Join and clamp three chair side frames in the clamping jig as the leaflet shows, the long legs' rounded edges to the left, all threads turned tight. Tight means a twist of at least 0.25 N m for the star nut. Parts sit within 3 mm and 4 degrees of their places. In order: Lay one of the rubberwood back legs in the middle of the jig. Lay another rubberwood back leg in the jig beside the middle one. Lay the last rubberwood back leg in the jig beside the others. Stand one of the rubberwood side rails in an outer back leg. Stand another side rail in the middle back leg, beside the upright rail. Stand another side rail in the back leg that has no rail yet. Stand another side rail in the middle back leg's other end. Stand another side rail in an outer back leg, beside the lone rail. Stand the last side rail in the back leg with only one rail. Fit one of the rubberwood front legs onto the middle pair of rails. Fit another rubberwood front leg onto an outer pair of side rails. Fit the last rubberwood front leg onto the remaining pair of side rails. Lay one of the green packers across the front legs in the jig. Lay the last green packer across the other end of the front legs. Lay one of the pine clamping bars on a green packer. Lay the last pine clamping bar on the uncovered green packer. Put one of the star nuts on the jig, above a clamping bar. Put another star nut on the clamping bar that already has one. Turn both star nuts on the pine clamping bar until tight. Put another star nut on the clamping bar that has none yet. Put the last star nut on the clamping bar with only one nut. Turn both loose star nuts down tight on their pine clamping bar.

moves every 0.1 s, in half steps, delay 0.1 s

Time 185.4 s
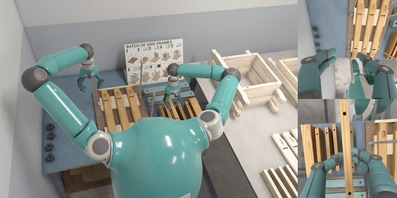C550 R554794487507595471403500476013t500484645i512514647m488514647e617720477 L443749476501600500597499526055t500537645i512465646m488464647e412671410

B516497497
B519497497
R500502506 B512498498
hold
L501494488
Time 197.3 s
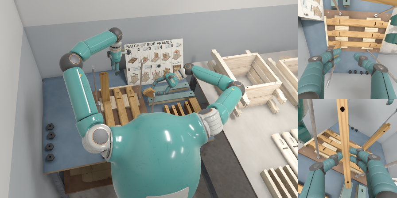C550 R526783504416544468450462578013t500481645i512511647m488511647e628742473 L474750509499600500526500403030t500524645i512477647m488477647e434683447

R428530473458522523500e468614470 L578490456
R429530491456520527500e450622466 L563490463
R433530505456516527500e433618463 L544490473
R447530510460510523500e430598467 L523498486500500498500
R461518513471506518500e440564475
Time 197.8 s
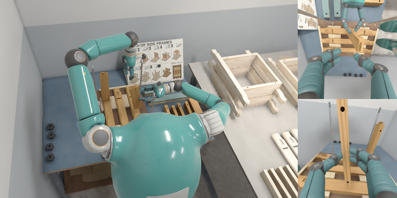C550 R506790499404511473472489595013t500481645i512511647m488511646e617772466 L493747499500600500525500403030t500524645i512477647m488477647e440678447

R479512506485502509500e467532485
hold
hold
hold
L498524498500498498500
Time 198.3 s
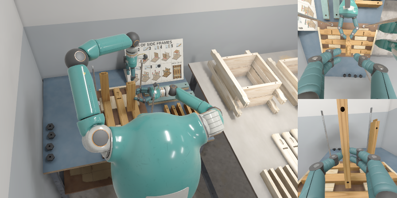C550 R500792500403500475475500597013t500481645i512511647m488511646e609780463 L494746498501600500525500403030t500524645i512477647m488477647e440677446

L498546494502496496500
L496554494
L498548498500498498500
L500546500
L502542500t500496500i500506499m500504500
